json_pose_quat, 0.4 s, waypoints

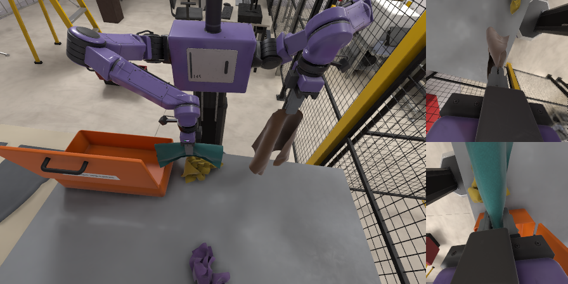R 421 -76 1041, 0 0 -100, 100 -1 0, 27. L 444 233 1282, 0 0 -100, -100 1 0, 2. Base. Camera 877 -12 1657, -62 3 -78, 0 100 4
{"right": {"position": [0.421, -0.076, 1.041], "rotation": [0.001, 0.712, 0.702, -0.002], "gripper": 0.027}, "left": {"position": [0.444, 0.233, 1.282], "rotation": [0.003, 0.702, -0.712, 0.001], "gripper": 0.002}, "base": [0.000, 0.000, 0.000]}

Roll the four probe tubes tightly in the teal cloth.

{"right": {"position": [0.421, -0.076, 1.042], "gripper": 0.021}, "left": {"rotation": [0.002, 0.703, -0.711, 0.001], "gripper": 0.000}, "base": [0.001, 0.000, 0.038]}
